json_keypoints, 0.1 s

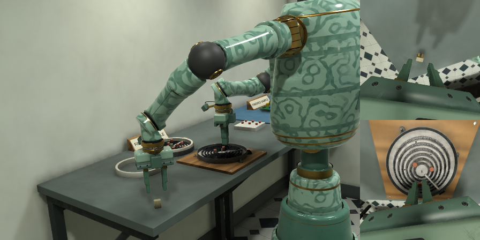R 343 21 81, -2 -1 -100, 13 -99 1, 11. L 363 490 67, 1 0 -100, -71 -70 -1, 40. Base. Camera -312 1421 551, 51 -83 -23, -86 -51 -7
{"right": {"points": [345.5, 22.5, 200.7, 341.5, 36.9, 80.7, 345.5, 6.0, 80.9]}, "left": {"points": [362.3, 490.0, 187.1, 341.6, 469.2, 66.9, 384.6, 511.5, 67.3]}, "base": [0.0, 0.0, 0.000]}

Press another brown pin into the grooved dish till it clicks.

{"right": {"points": [341.7, 29.6, 190.4, 339.2, 39.0, 70.3, 341.9, 19.0, 70.4]}, "left": {"points": [362.3, 489.6, 187.4, 341.7, 468.8, 67.2, 384.6, 511.1, 67.6]}}
